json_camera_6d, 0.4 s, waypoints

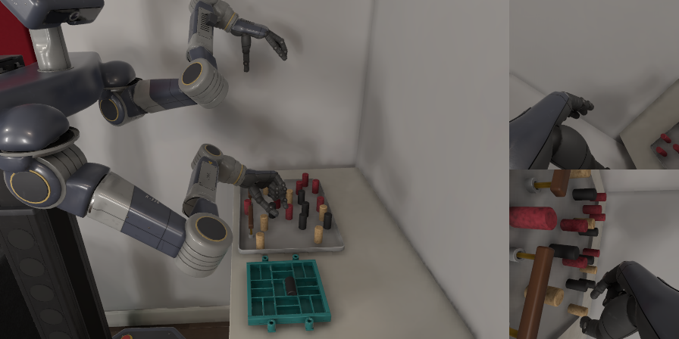R 68 105 959, 60 79 -15, 65 -37 67, 16, tips 15 25 124, 15 69 125, 6 43 74, -10 40 66, -22 39 59. L 31 -319 1041, 33 80 50, -94 24 24, 96, tips 15 12 123, 21 -106 124, 4 -106 125, -13 -107 122, -28 -104 102. Base. Camera 1471, -2 -89 -45
{"right": {"position": [0.068, 0.105, 0.959], "rotation": [-0.470, 0.493, 0.732, 0.649, -0.368, 0.666], "gripper": 0.016, "thumb": [0.015, 0.025, 0.124], "index": [0.015, 0.069, 0.125], "middle": [0.006, 0.043, 0.074], "ring": [-0.010, 0.040, 0.066], "little": [-0.022, 0.039, 0.059]}, "left": {"position": [0.031, -0.319, 1.041], "rotation": [-0.069, 0.552, -0.831, -0.942, 0.239, 0.237], "gripper": 0.096, "thumb": [0.015, 0.012, 0.123], "index": [0.021, -0.106, 0.124], "middle": [0.004, -0.106, 0.125], "ring": [-0.013, -0.107, 0.122], "little": [-0.028, -0.104, 0.102]}, "base": [0.000, 0.000, 0.000]}

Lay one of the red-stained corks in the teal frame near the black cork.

{"right": {"position": [0.063, 0.059, 1.086], "rotation": [-0.587, 0.655, 0.476, 0.214, -0.441, 0.871], "gripper": 0.016, "thumb": [0.016, 0.025, 0.124], "index": [0.015, 0.069, 0.125], "middle": [0.006, 0.043, 0.074], "ring": [-0.010, 0.040, 0.066], "little": [-0.021, 0.039, 0.059]}, "left": {"position": [0.030, -0.319, 1.041], "rotation": [-0.069, 0.552, -0.831, -0.942, 0.239, 0.237], "gripper": 0.096, "thumb": [0.015, 0.012, 0.123], "index": [0.021, -0.106, 0.124], "middle": [0.004, -0.106, 0.125], "ring": [-0.013, -0.107, 0.122], "little": [-0.028, -0.104, 0.102]}, "base": [0.000, 0.000, 0.000]}
